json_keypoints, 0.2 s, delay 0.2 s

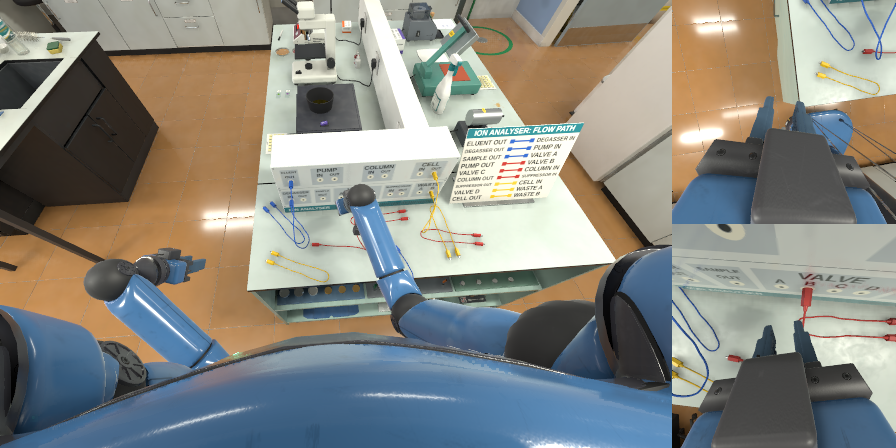R 595 -82 919, 46 10 -88, 25 -97 3, 28. L 377 359 1027, 47 -14 -87, -29 -96 0, 30. Base. Camera 96 -5 1670, 50 -4 -86, -8 -100 0
{"right": {"points": [540.1, -93.5, 1025.2, 588.8, -58.5, 918.5, 601.1, -105.4, 919.7]}, "left": {"points": [319.5, 376.0, 1131.5, 369.2, 335.0, 1027.3, 383.8, 382.4, 1027.4]}, "base": [0.0, 0.0, 0.000]}

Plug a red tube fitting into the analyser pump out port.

{"right": {"points": [518.8, -61.6, 1014.8, 536.5, -11.1, 904.7, 571.1, -45.0, 905.4]}, "left": {"points": [320.0, 376.1, 1131.4, 369.7, 335.1, 1027.1, 384.2, 382.4, 1027.2]}}
